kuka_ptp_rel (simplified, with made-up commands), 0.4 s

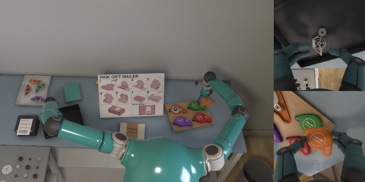R joints 98 56 -71 72 -91 88 -110, 610 -238 82, 1 -1 -100, 85 -53 2, 66, tips 0 -41 145, 12 39 147, -12 44 147. L joints 81 118 -99 87 -62 57 -110, 303 666 41, 1 -1 -100, 5 -100 1, 45, tips 0 32 129, 12 -31 131, -12 -31 131. Torso joints 425. Base. Camera -608 90 1652, 61 6 -79, 13 -99 3

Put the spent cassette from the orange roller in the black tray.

R: PTP_REL {A1 0.10, A2 -0.08, A3 0.00, A4 -0.12, A5 -0.01, A6 0.07, A7 -0.02}
R: GRIP(50.7)
L: PTP_REL {A1 4.53, A2 5.72, A3 -0.09, A4 9.55, A5 -5.19, A6 2.15, A7 6.49}
